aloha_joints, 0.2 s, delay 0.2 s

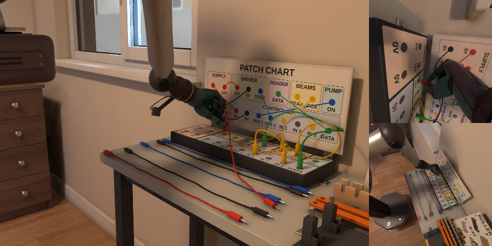R joints 5 73 17 91 28 -51 -91, 670 -11 71, 39 -68 -62, 86 50 -1, 1, tips 17 35 124, 16 57 126, 7 44 66, -10 42 59, -21 41 53. Torso joints 777. Base. Camera -98 -701 332, 64 73 -25, 75 -66 1
[0.095, 1.278, 0.304, 1.588, 0.496, -0.891, -1.586, 0.01, 0.017, 0.035, 0.124, 0.016, 0.057, 0.126, 0.007, 0.044, 0.066, -0.010, 0.042, 0.059, -0.021, 0.041, 0.053, 0.777, 0.000, 0.000, 0.000]

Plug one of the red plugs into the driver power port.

[0.105, 1.297, 0.316, 1.581, 0.484, -0.902, -1.592, 0.00, 0.018, 0.053, 0.118, 0.019, 0.039, 0.119, 0.007, 0.045, 0.065, -0.010, 0.042, 0.058, -0.021, 0.041, 0.053, 0.777, 0.000, 0.000, 0.000]
